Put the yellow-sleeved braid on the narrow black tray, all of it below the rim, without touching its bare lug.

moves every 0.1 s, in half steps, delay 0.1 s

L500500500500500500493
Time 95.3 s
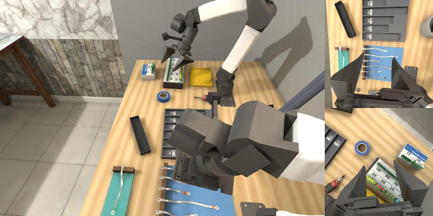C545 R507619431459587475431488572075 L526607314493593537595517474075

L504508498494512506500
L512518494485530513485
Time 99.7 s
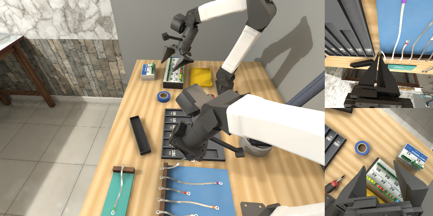C545 R507619431459587475431488572075 L518628319463592513460497408005

L419418515496558498500
L413436527496560496500
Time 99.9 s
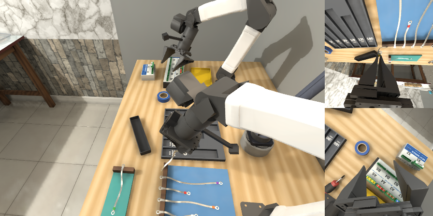C545 R507619431459587475431488572075 L511619320462591518451497413005

L412450543496560498500
L414460561498562498500
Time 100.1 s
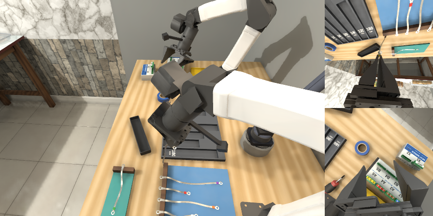C545 R507619431459587475431488572075 L503614322463590522442496419005

L423470583500562500500
L430482599502562500500
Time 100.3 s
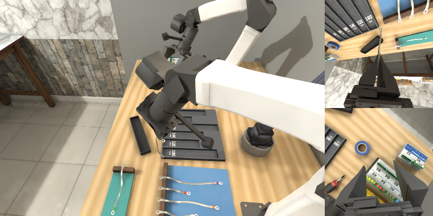C545 R507619431459587475431488572075 L496610327464590526432495427005

L438494612502560502500
L443506620502560502500
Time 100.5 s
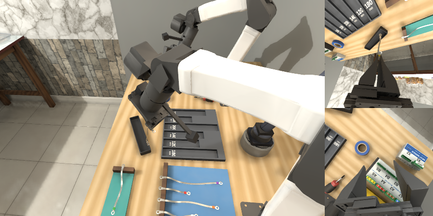C545 R507619431459587475431488572075 L489608335466589532424494436005

L447516626502558502500
L455522628502558502500
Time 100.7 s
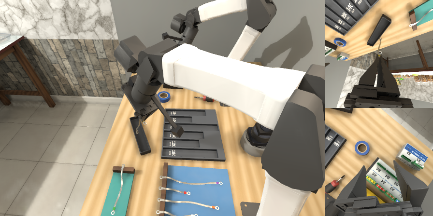C545 R507619431459587475431488572075 L483608343468588536417492445005

L463526621502554502500
L470528603500548500500
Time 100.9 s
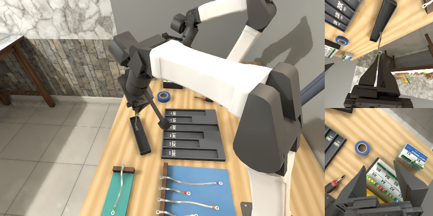C545 R507619431459587475431488572075 L478608353470586541411491455005

L483526579498542498500
L492522560498534498500
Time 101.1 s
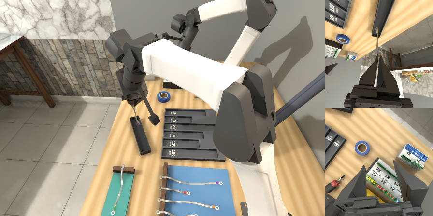C545 R507619431459587475431488572075 L474610361473585545407490464005

L505520536
L513518519496518494500
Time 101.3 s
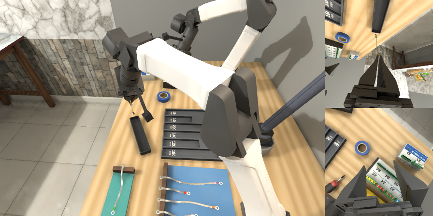C545 R507619431459587475431488572075 L472610365474584547405488470005

hold
hold
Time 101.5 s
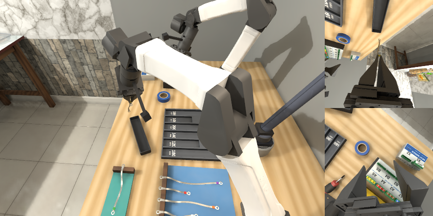C545 R507619431459587475431488572075 L472610366476585547405488472005

hold
hold
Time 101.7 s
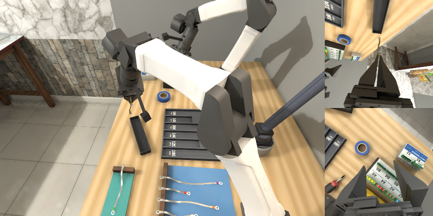C545 R507619431459587475431488572075 L472611366476585547404488473005

hold
hold
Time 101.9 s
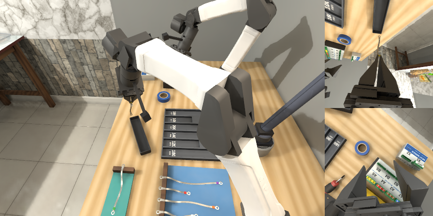C545 R507619431459587475431488572075 L472611366477585547404488473005

hold
hold
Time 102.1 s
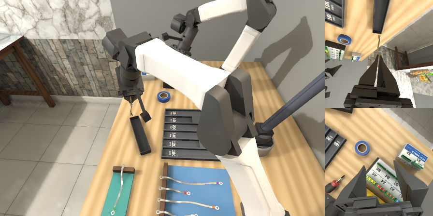C545 R507619431459587475431488572075 L472611366477585547404488473005

hold
hold
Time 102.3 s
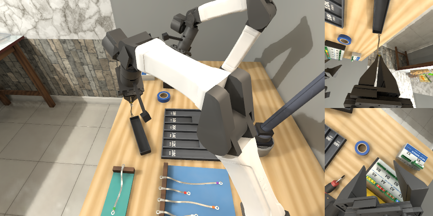C545 R507619431459587475431488572075 L472611366477585547404488473005

hold
hold
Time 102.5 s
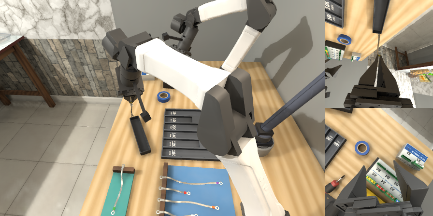C545 R507619431459587475431488572075 L472611366477585547404488473005

hold
hold
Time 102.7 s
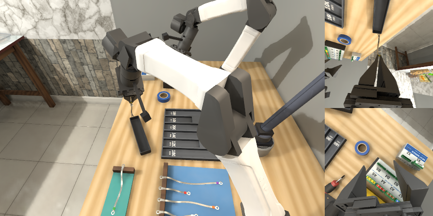C545 R507619431459587475431488572075 L472611366477585547404488473005

hold
hold
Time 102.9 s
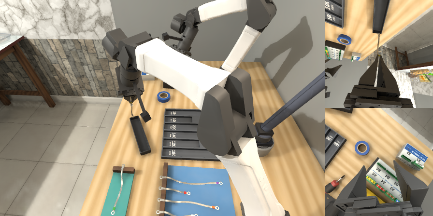C545 R507619431459587475431488572075 L472611366477585547404488473005

hold
hold
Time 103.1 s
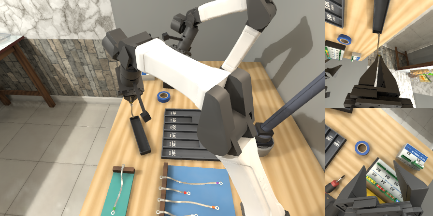C545 R507619431459587475431488572075 L472611366477585547404488473005

hold
hold
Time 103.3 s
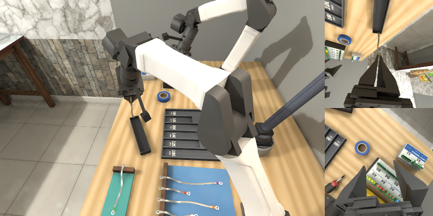C545 R507619431459587475431488572075 L472611366477585547404488473005

hold
L509516514504498500500
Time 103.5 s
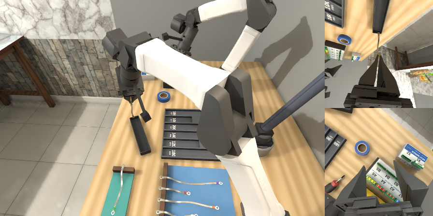C545 R507619431459587475431488572075 L472611366477585547404488473005

L507518516508492506500
L503528514508492508500
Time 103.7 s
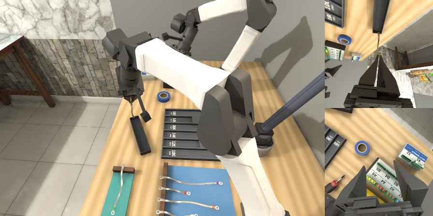C545 R507619431459587475431488572075 L472611366476585547404488473005

L500524502
L497498482504496510500
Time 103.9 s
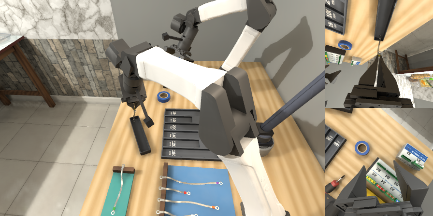C545 R507619431459587475431488572075 L475619365479587544404491472005

L498480456500498508500
L505484434496500504500
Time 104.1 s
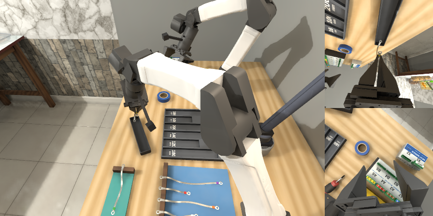C545 R507619431459587475431488572075 L475622364479588543404491472005

L511506420490500498500
L507534414488500494500
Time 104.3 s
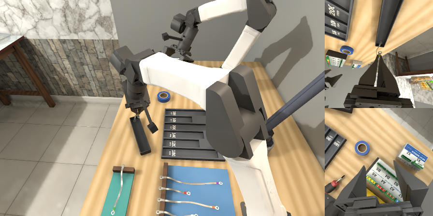C545 R507619431459587475431488572075 L477622360480589542404492472005

L505558424490500492500
L506582438488502490500
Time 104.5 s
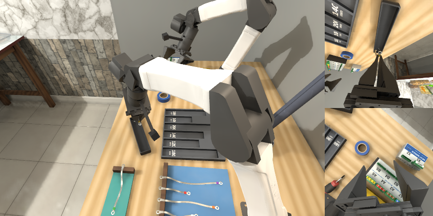C545 R507619431459587475431488572075 L478626353483591538404494472005

L508596452488504488500
L503594470492504490500
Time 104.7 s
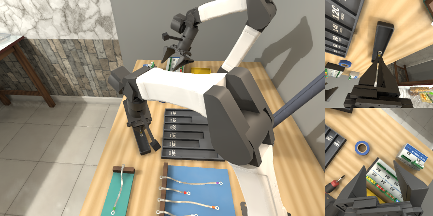C545 R507619431459587475431488572075 L480633347488594532404497471005

L499592482494504492500
L496588488496502492500
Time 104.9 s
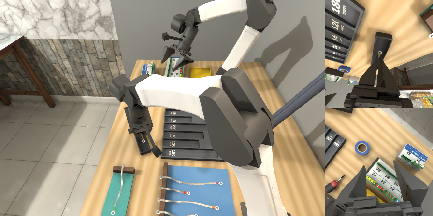C545 R507619431459587475431488572075 L481638344489595530404498472005

L498578492
hold
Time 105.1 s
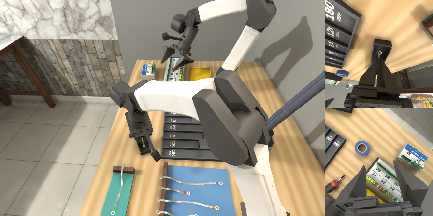C545 R507619431459587475431488572075 L481643343492596528404500472005

L494534502502502498500
hold
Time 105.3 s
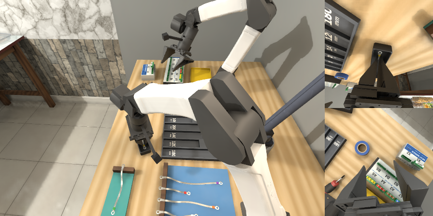C545 R507619431459587475431488572075 L481645343492596527404500472005

hold
L494532502502502498510
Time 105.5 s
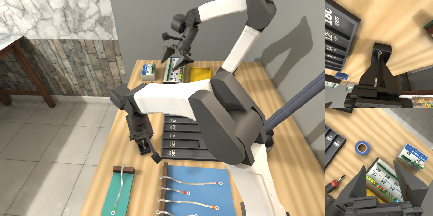C545 R507619431459587475431488572075 L481645343492596527404500472005

L494532502502502498508
hold
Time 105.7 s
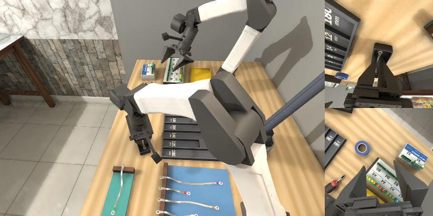C545 R507619431459587475431488572075 L481645343492596528404500472013

hold
L498512496
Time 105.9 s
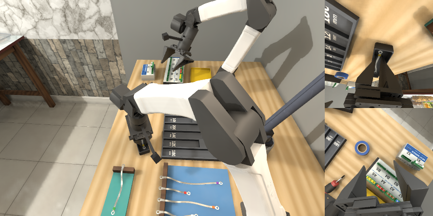C545 R507619431459587475431488572075 L481645343492596528404500472013

L500474496502502498500
L502434494504502500500
L508392490504502502500
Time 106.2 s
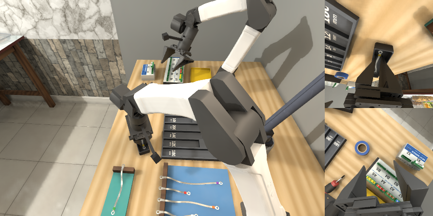C545 R507619431459587475431488572075 L481645343492596528404500472013

L519362481
L533350469506502502500
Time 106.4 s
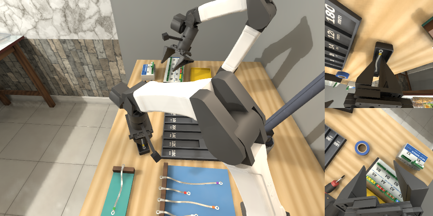C545 R507619431459587475431488572075 L481641343493596527404501472013

L550360454502502498500
L566388440498502494500
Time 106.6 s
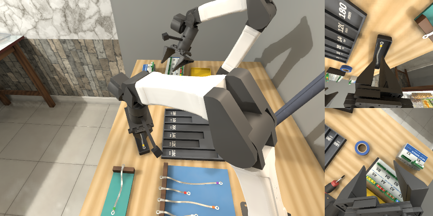C545 R507619431459587475431488572075 L483631342490595529404499472013

L570418437496504490540
L566440442494504490540
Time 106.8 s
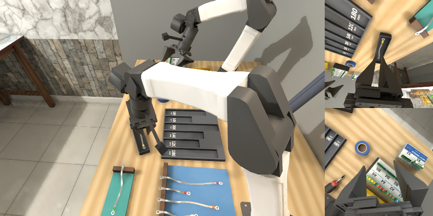C545 R507619431459587475431488572075 L486623339490595530404499472013

L558460450496504490540
L546478462496502490532
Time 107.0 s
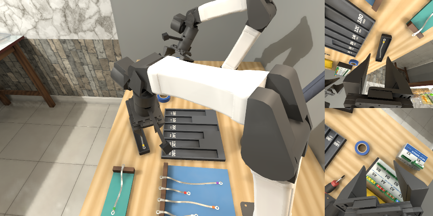C545 R507619431459587475431488572075 L489619335490595529404499473053

hold
hold
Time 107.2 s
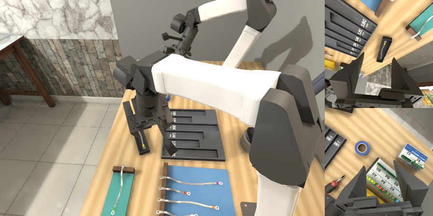C545 R507619431459587475431488572075 L492617333492595528404500473075

hold
hold
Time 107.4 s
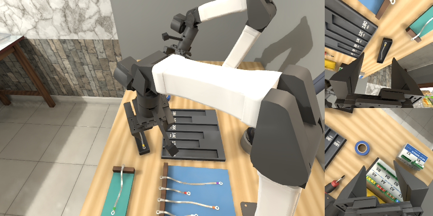C545 R507619431459587475431488572075 L492618333492596528404500473075

hold
hold
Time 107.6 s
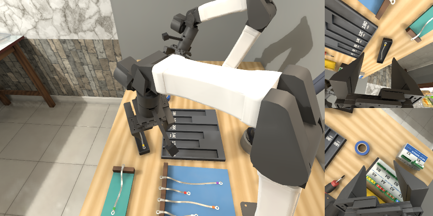C545 R507619431459587475431488572075 L492618333492596528404500473075

hold
hold
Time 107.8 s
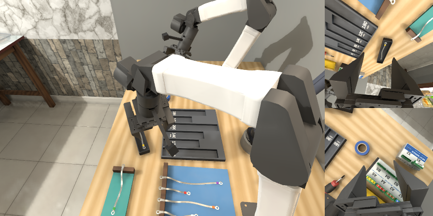C545 R507619431459587475431488572075 L492618333492596528404500473075

hold
hold
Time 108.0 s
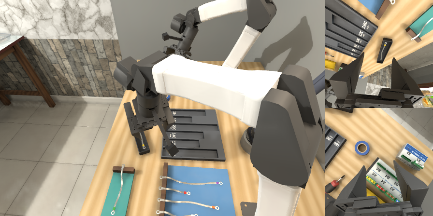C545 R507619431459587475431488572075 L492618333492596528404500473075

done
